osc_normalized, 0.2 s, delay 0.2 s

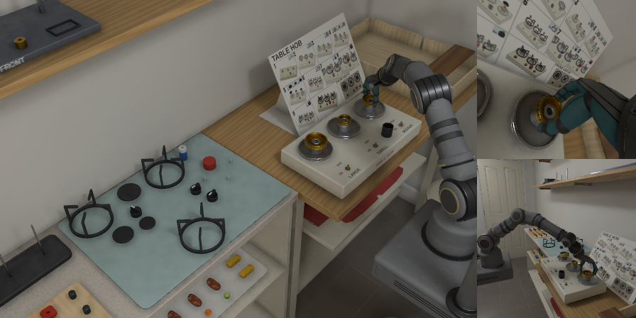R 551 -357 109, 0 0 -100, 86 -51 0, 50, tips 13 6 105, 17 69 105, 4 68 106. Base. Camera -185 995 1159, 54 -52 -66, -71 -70 -3

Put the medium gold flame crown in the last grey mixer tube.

[-0.001, -0.001, 0.012, 0.000, 0.000, 0.000, -0.31, -0.006, -0.122, 0.006, 0.007, 0.074, 0.006, 0.001, 0.057, 0.009, 0.000, 0.000, 0.000]
